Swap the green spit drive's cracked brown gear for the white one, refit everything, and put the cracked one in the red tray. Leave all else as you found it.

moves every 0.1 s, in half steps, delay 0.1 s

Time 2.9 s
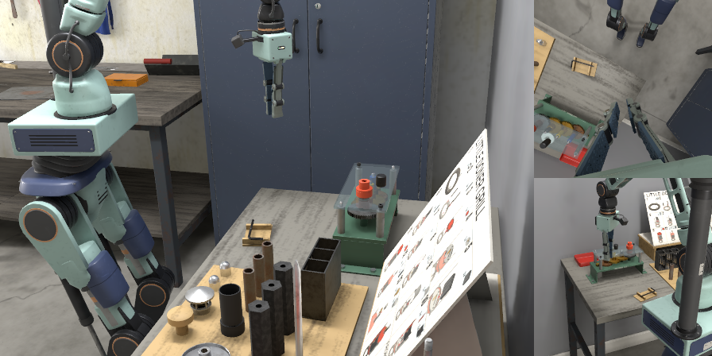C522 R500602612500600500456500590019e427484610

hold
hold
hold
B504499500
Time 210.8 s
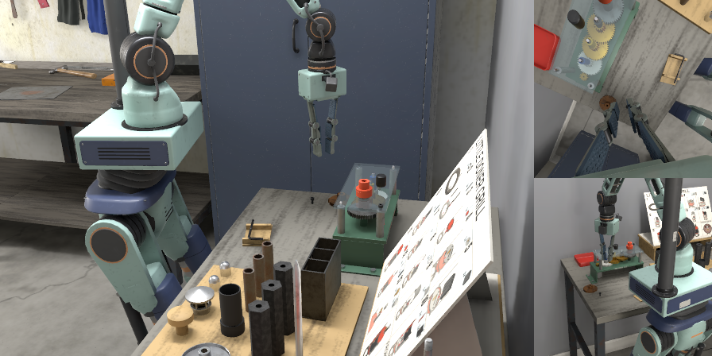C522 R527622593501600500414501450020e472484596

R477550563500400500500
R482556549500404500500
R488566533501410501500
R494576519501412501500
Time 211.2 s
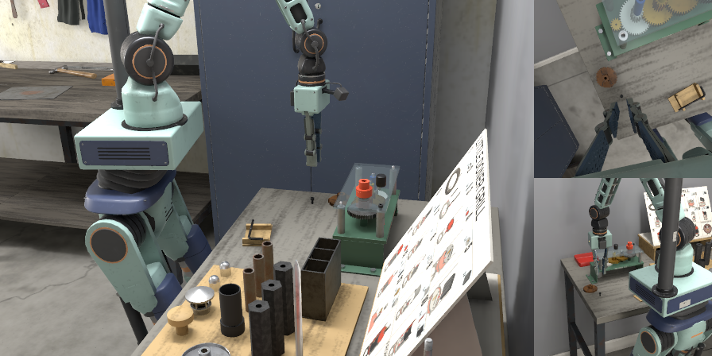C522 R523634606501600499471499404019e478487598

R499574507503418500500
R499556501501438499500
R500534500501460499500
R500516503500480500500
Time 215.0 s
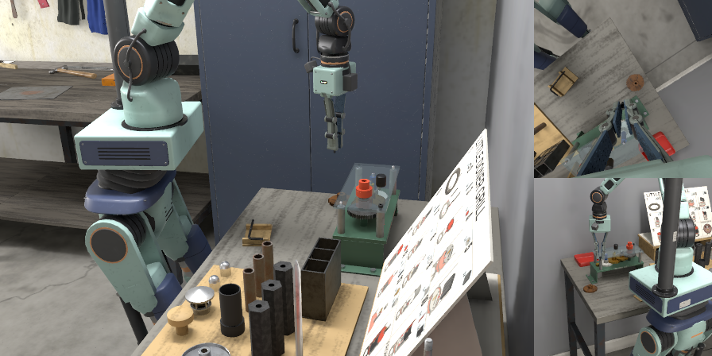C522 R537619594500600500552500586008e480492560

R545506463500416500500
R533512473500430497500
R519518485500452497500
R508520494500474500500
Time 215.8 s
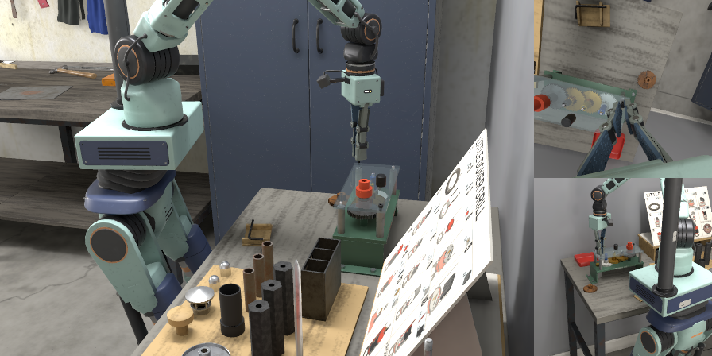C522 R548623585500600500479500598008e487502548

R500500500500500500500
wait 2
R500504500
R500508500
R500514500
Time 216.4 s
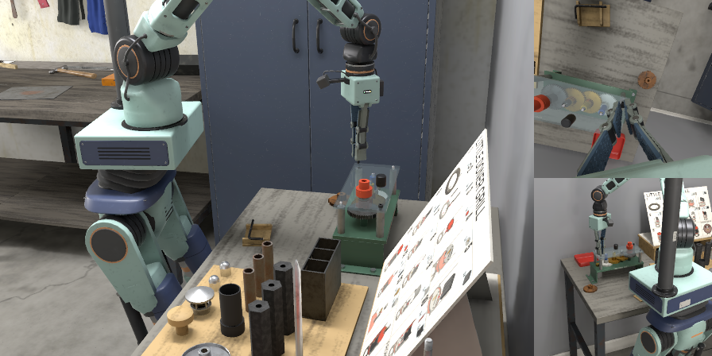C522 R548623585500600500479500598008e487502548

R500516500
R500516500
R500518500
hold
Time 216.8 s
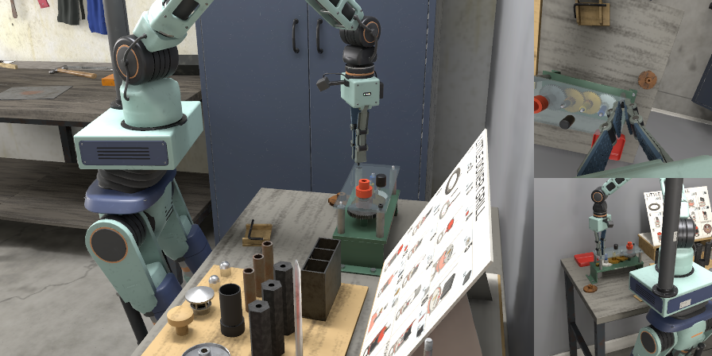C522 R548624585501600500479501598008e488503548

R499518499
hold
R500518497
R501518499
R503518500
hold
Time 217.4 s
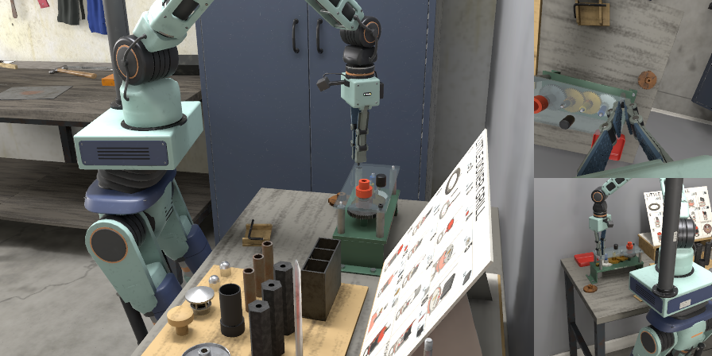C522 R548624585500600500479500598008e488503548

R501518501
R500518503
R499518501500508500500
R499518501500544500500
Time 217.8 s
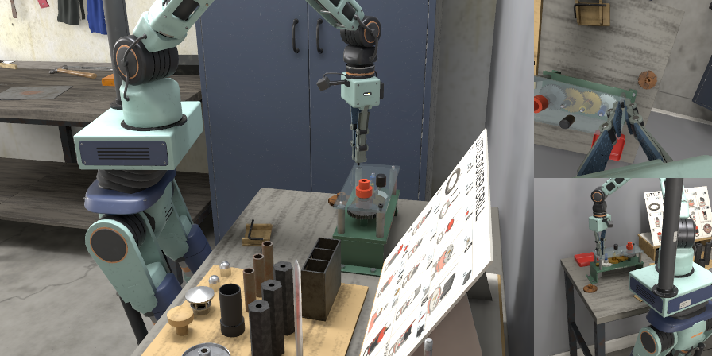C522 R548624585500600499480501598008e488503548

R500520500500584500500
R500520500501602501500
R499518501501608501500
R499500501500606500500
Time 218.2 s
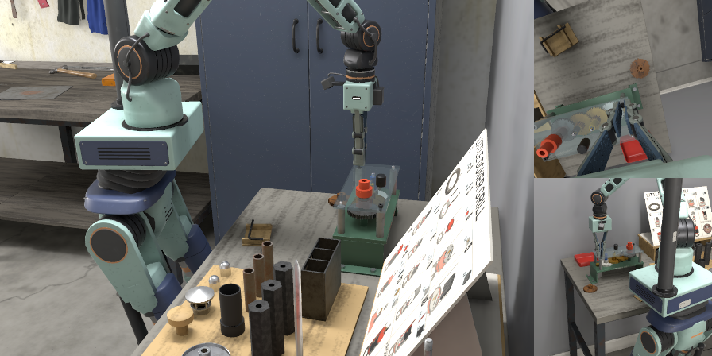C522 R549626585500600500540500592008e488501553

R499498501500606500500
R499496501500606500500
R500494503500598500500
R500492503500560500500
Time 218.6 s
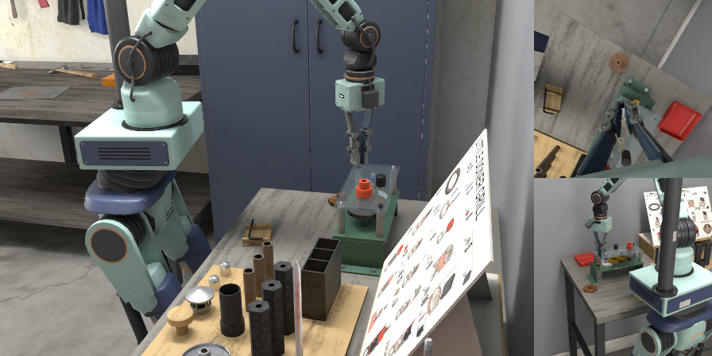C522 R548626585501600500594499535008e488497562

R500492503500522500500
hold
hold
R500494503500544500500
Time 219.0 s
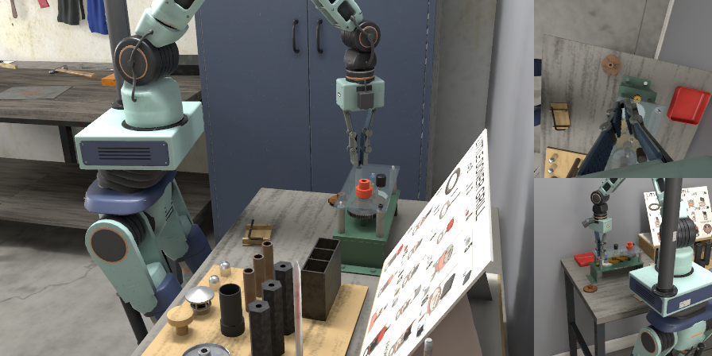C522 R548626585501600500598500518008e488496565

R500496503500588500500
R500496503500604500500
R500498503500606500500
R503498503500606500500
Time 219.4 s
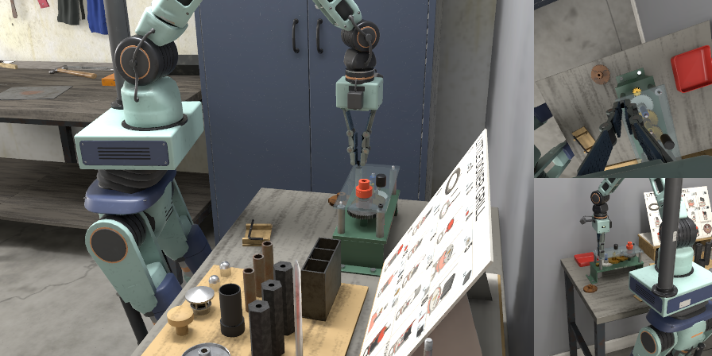C522 R548626585500600500590500457008e488494570

R503500503500608500500
R503500503500606500500
R503500503500606500500
R503500500500608500500
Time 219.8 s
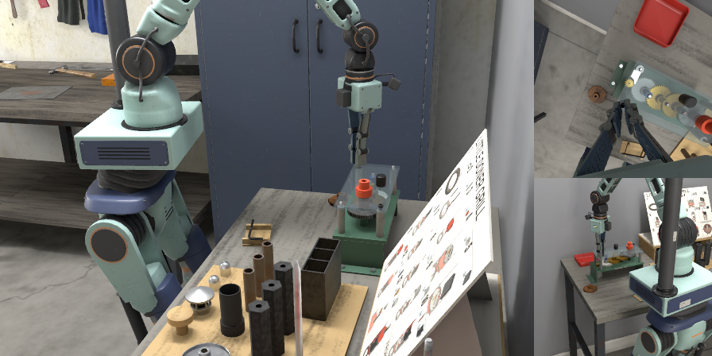C522 R548626585500600500530500405008e488493578

R503500500500606500500
R503500500499608499500
R503500500499606499500
R503500500500606500500
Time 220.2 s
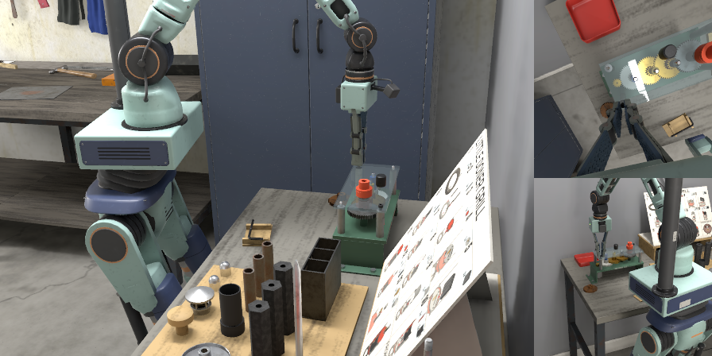C522 R548626585500600500452500412008e488493585

R503500497500606500500
R503500497499606499500
R501500499499608499500
R501500499500606500500
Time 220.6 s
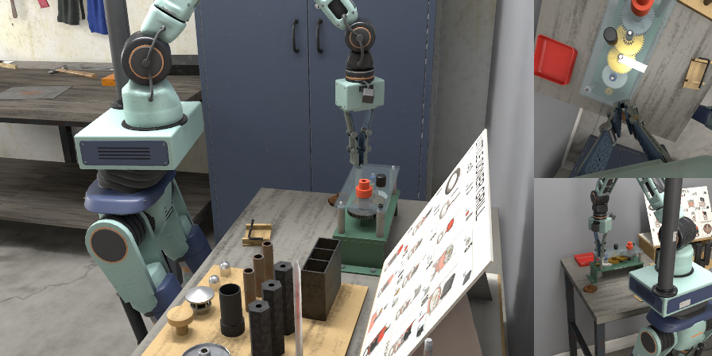C522 R548626586500600501403501474008e488493592

R500500497500608500500
R500502497499606501500
R500502497499606501500
R499502499499606501500e500508530
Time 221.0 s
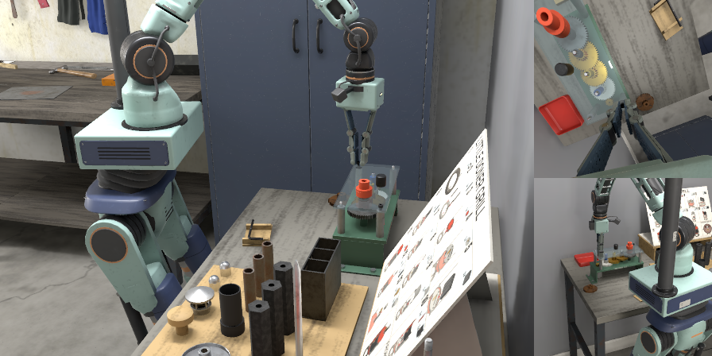C522 R548626586500600501415500552008e488495600

R499502499499608501500
R497502497499608501500
R497502497499606501500
R496502499499606501500
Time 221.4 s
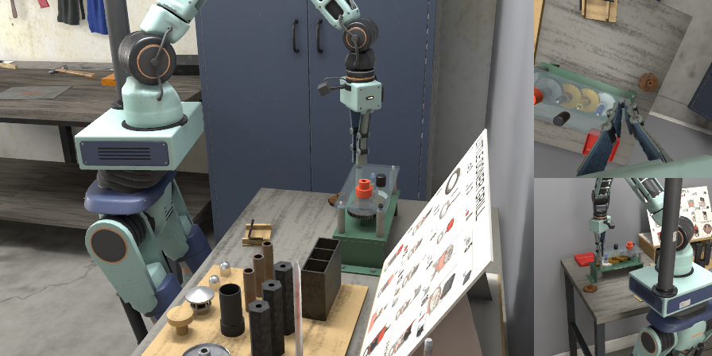C522 R549626585501600501479499598008e488497607

R497502500499600501500e502524554
R497502500499562501500e502522545
R497502500499520501511
hold
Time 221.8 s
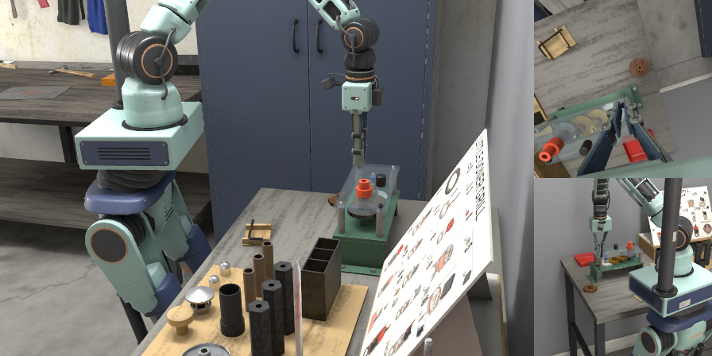C522 R549626585501600500536499593008e488501616

hold
R497502500500500500500
R499502501500492500500
R499502501500454500500
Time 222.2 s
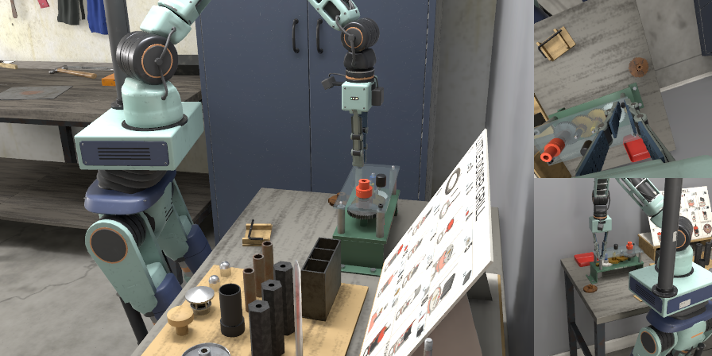C522 R548626585501600500536499593018e488501616

R497502503500414503500
R500500500500396500500
R501498499500394500500
R500498500500394500500
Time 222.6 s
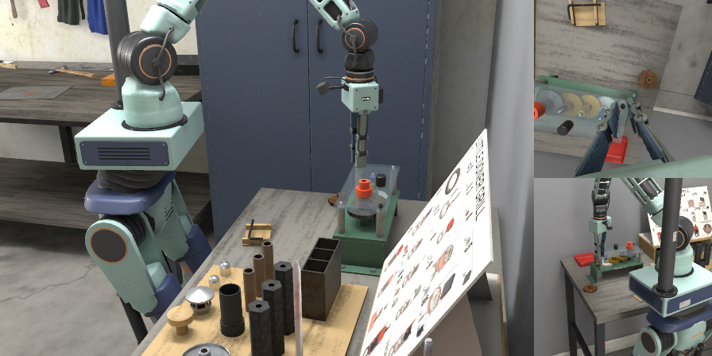C522 R548627585501600500474500597019e488498611

R500500500500392500500
R501500499500394500500
R500500500500394500500
R501500501500392500500
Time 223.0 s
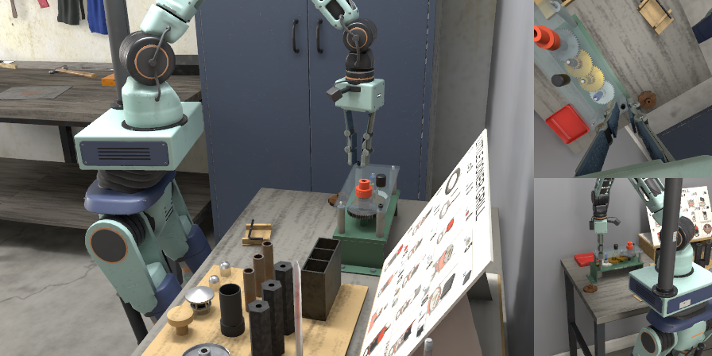C522 R548627585500600500412500548019e488496603

R500500500500394500500
R500500500501394501500
R500500500501394501500
R500498500500394500500
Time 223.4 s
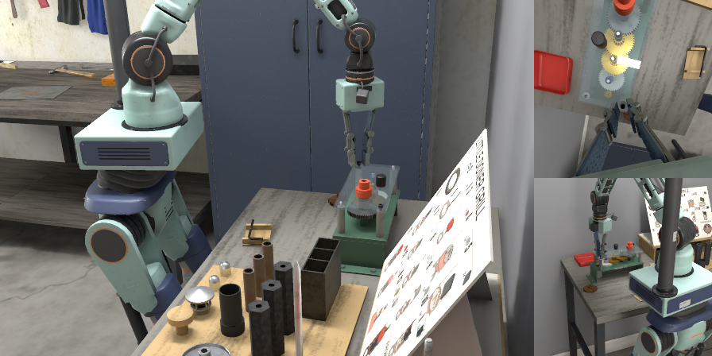C522 R548627585500600500405500470019e488494595

R500498500501394499500
R500500500500392500500
R500502500500394500500
R500500500500394500500
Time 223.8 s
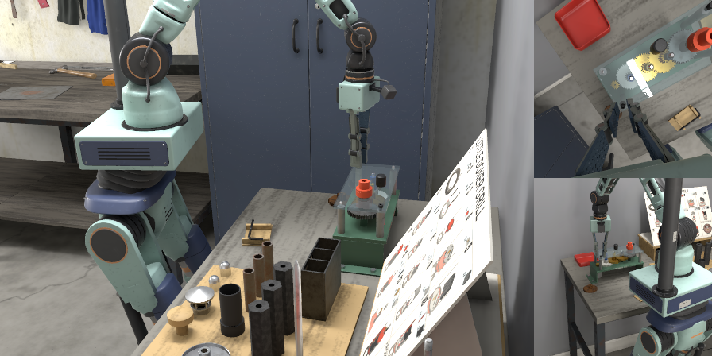C522 R548627585501600500456500410019e488493588

R499500499500392500500
R499500499500392500500
R500500500500394500500
R500500500500394500500
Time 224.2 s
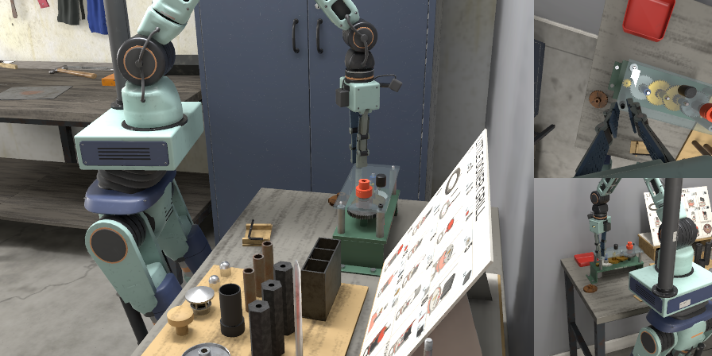C522 R548626585501600500535500406019e487493580

R500502500500394500500
R500502500499394501500
R500500500500394500500
R501498501500392500500
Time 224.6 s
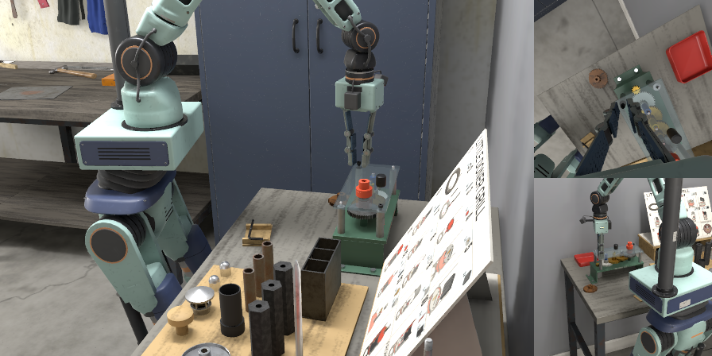C522 R548627585501600500592499460019e488494573

R500500500500394500500
R500500500500394500500
R500500500500394500500
R500500500500392500500
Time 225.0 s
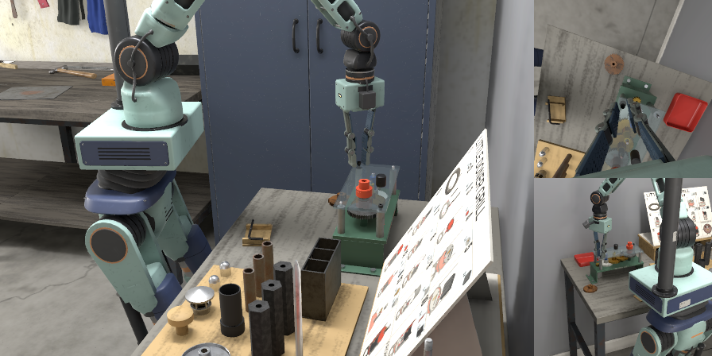C522 R548626585501600500592499538019e488496565

R500502500500392500500
R500500500500394500500
R499500501500400500500
R500500500500440500500
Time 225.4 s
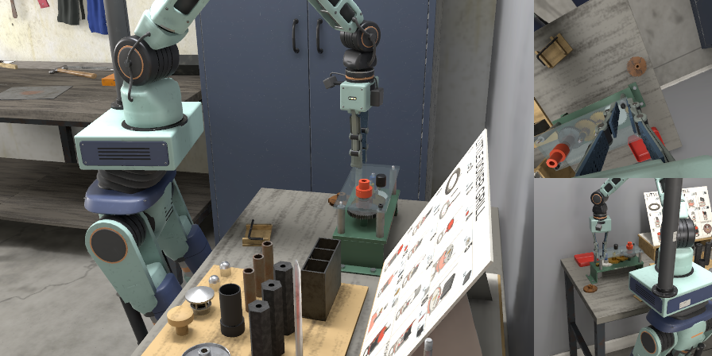C522 R548627585501600500536500593019e488499557

R500500500500480500500
R500500500
hold
hold
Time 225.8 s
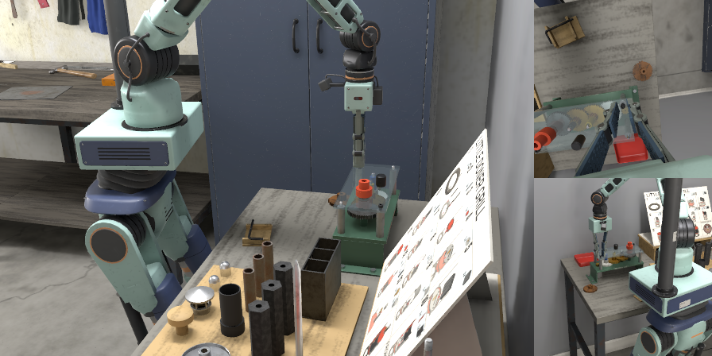C522 R548627585501600500519500598019e488500554

R500500500500500500481
hold
hold
hold
hold
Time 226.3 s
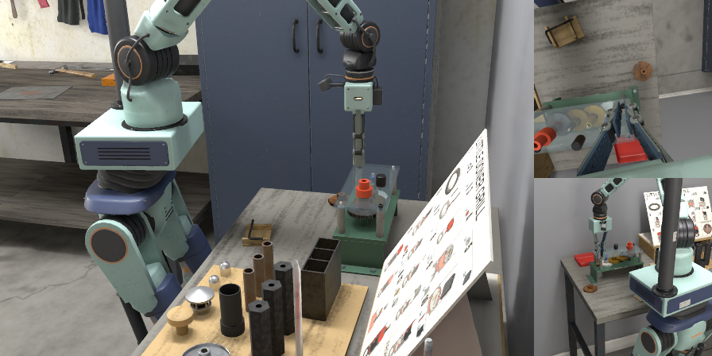C522 R548627585501600500519500598009e488500554

hold
hold
hold
R500500500500546500500
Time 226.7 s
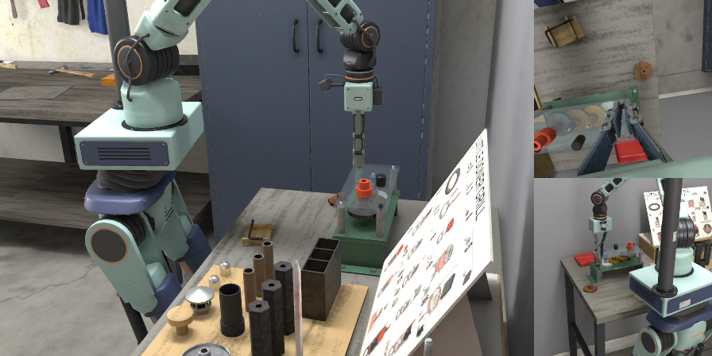C522 R548627585501600500519500598008e488500554

R500500500501590501500
R500500500500604500500
R500500500500608500500
R500500500500608500500
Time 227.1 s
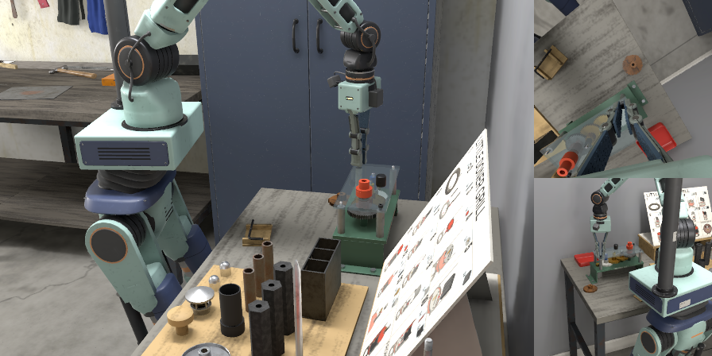C522 R548627585501600500566500575008e488498560

R500500500500606500500
R500500500499604501500
R500500500499606501500
R500500500500606500500
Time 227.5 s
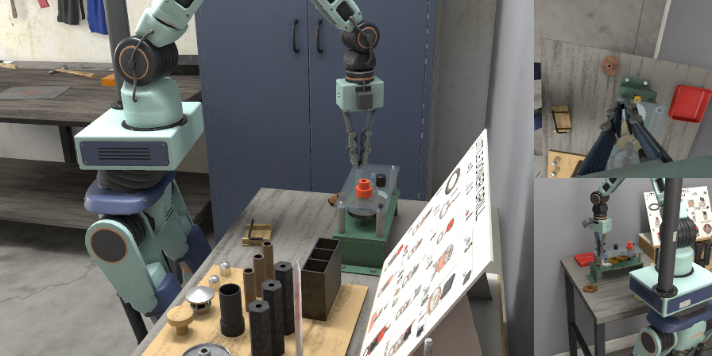C522 R548627585501600500600499504008e488495568

R500500500500608500500
R500500500500608500500
R500500500500606500500
R500500500500606500500
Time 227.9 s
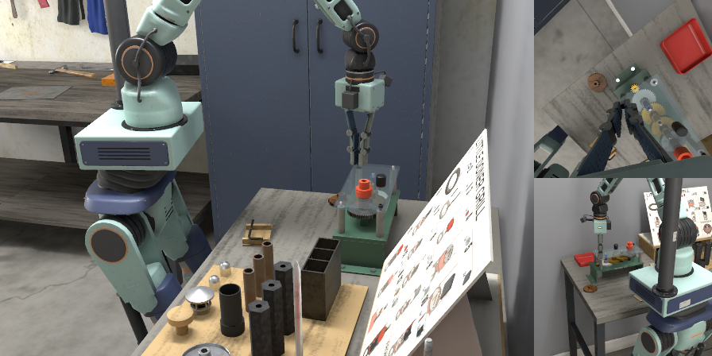C522 R548627585501600500572499430008e488494576

R500500500500606500500
R500500500500606500500
R500500500500606500500
R500500500500606500500
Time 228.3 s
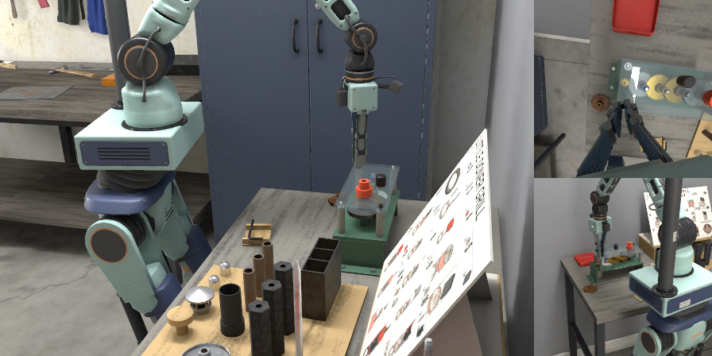C522 R548627585501600500499500400008e488493583

R500500500500608500500
R500500500500606500500
R500500500500606500500
R500500500500606500500
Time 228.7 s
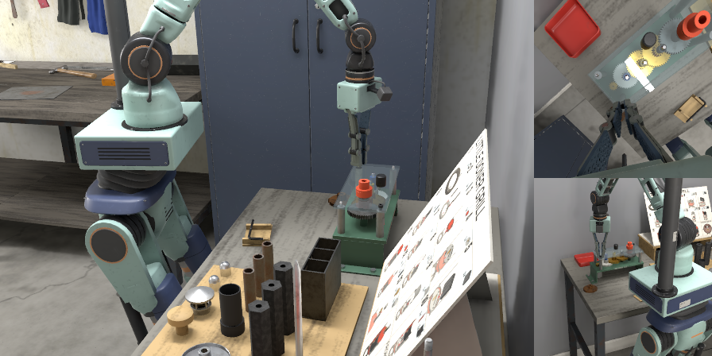C522 R548627585501600500427500431008e488493591

R500500500500606500500
R500500500500606500500
R500500500500606500500
R500500500500606500500
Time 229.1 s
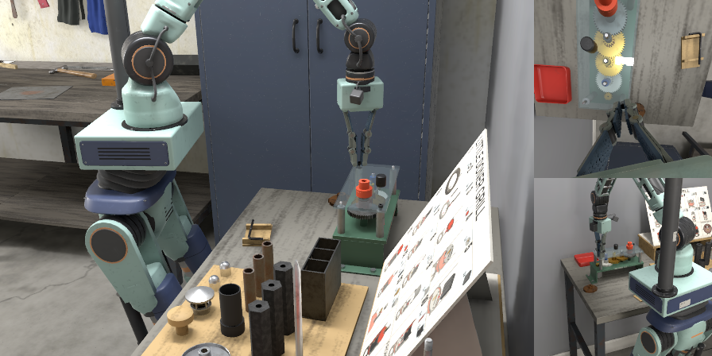C522 R548627585500600500400500505008e488495598

R500500500500606500500
R500500500500606500500
R500500500500606500500
R500500500500606500500
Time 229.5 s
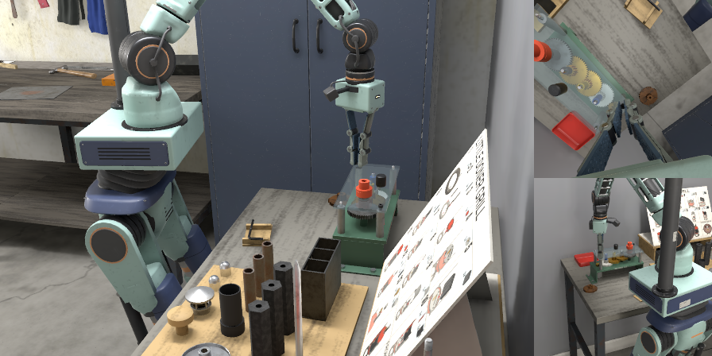C522 R548627585500600501434500576008e488497606

R500500500500608500500
R500500500499608501500
R500500500499600501500
R500500500500562500500e501518534
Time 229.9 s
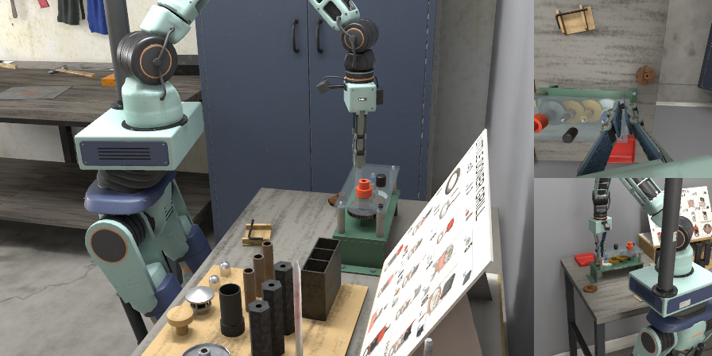C522 R548627585501600501509499600008e488500614

R500500500500522500511
hold
hold
hold
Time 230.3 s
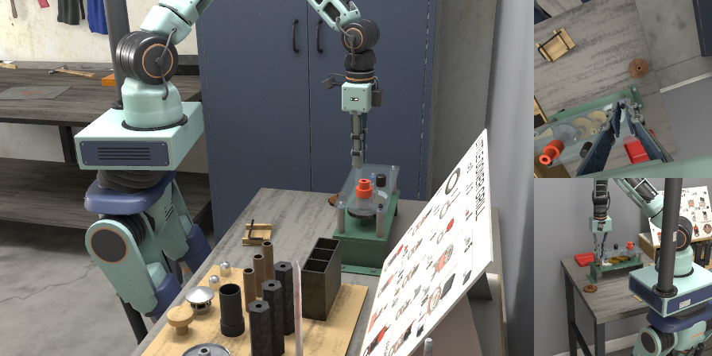C522 R548627586500600501537499593017e488502618

R500500500500492500500
R500500500500454500500
R500500500500414500500
R499500499500396500500
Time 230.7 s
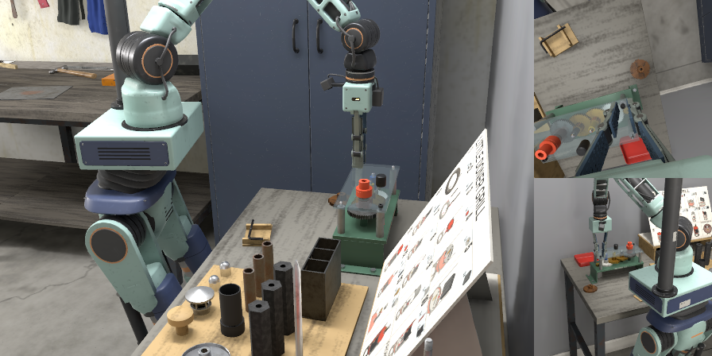C522 R548627586500600501523499597019e488501617

R500500500499394499500
R500500500500392500500
R500500500500392500500
R501500499500394500500
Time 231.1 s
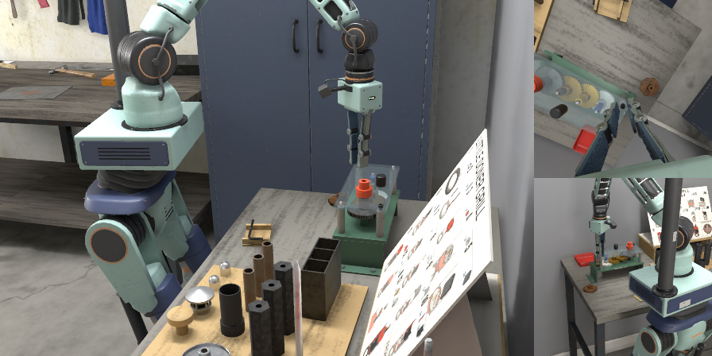C522 R548627586500600500447500584019e488498609

R500500500500394500500
R500500500500394500500
R500500500500394500500
R499500501500394500500
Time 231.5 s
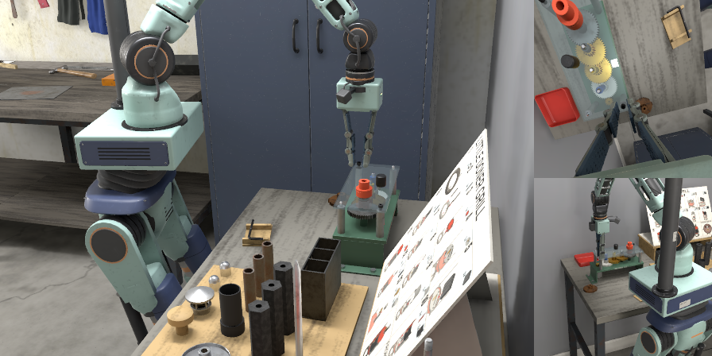C522 R548627585501600500402501520019e488495601

R500500500501394501500
R500500500501392501500
R500500500500394500500
R500500500500394500500
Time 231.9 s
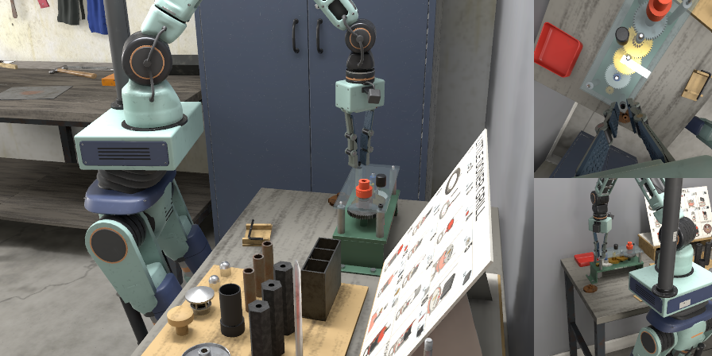C522 R548627585500600500418500443019e488494593

R500500500500394500500
R500500500500394500500
R500500500500392500500
R500500500501394501500
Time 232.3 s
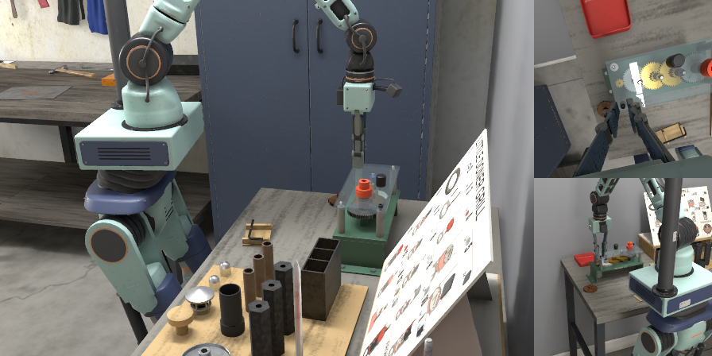C522 R548627585501600500485500401019e488493586

R500500500501394501500
R500500500500394500500
R500500500500394500500
R500500500500394500500
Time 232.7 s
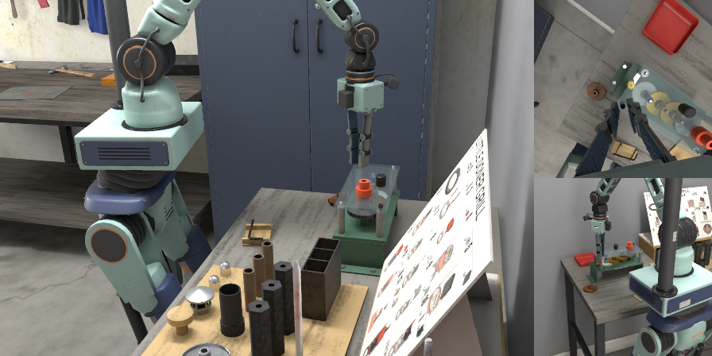C522 R548627585500600500561500421019e488494578

R500500500500394500500
R500500500500394500500
R500500500500394500500
R500500500500394500500
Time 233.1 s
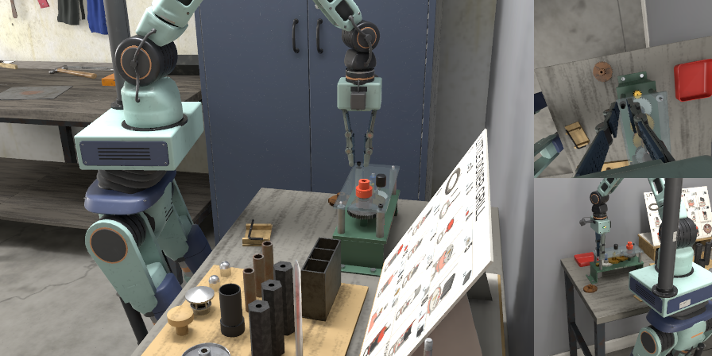C522 R548627585500600499599499490019e488495571

R499500499501394501500
R500500500501394501500
R500502500500394500500
R500500500501392499500
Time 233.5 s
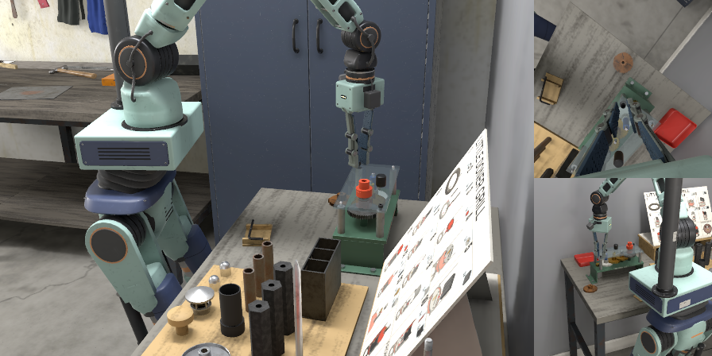C522 R548627585500600500577500564019e488497563

R500500500500400500500
R500500500500440500500
R500500500500480500500
hold
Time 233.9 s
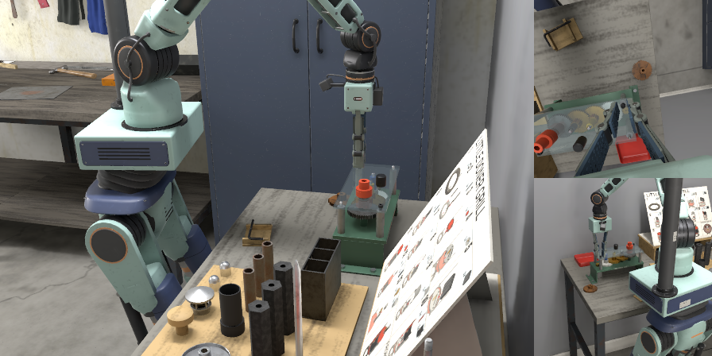C522 R548627585500600500520500598019e488500556

R500500500
R500500500500500500481
hold
hold
hold
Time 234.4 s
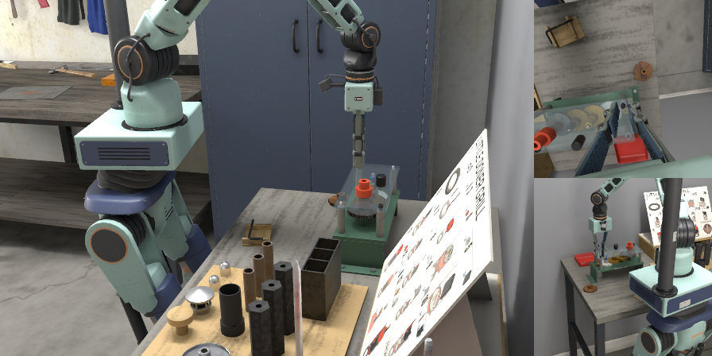C522 R548627585500600499519500598019e488500556

hold
hold
R500500500
hold
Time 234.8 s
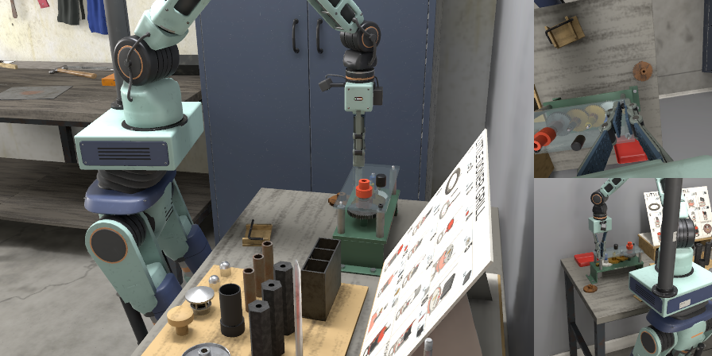C522 R548627585500600500519500598008e488500556

hold
hold
R500500500500546500500
R500502500500590500500
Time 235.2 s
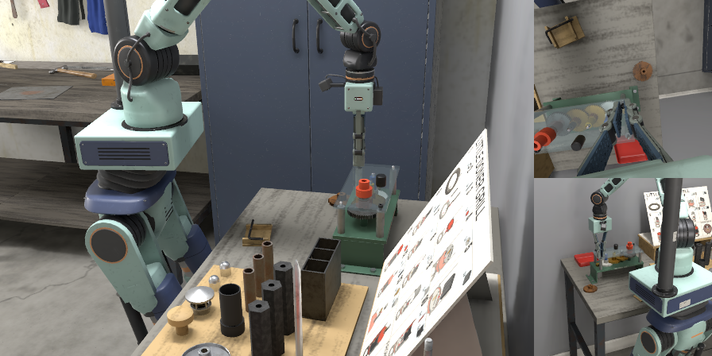C522 R548627585500600500523500597008e488500556

R500502500500606500500
R500502500500606500500
R500502500500608500500
R500502500500606500500
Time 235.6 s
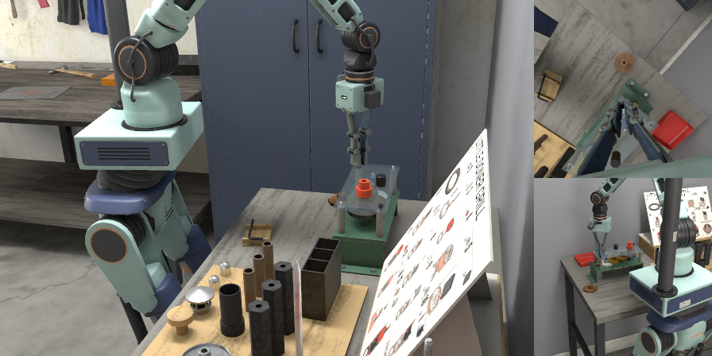C522 R548627585500600500585500552008e488497563

R500502500500606500500
R500502500500606500500
R500502500500606500500
R500502500499606501500
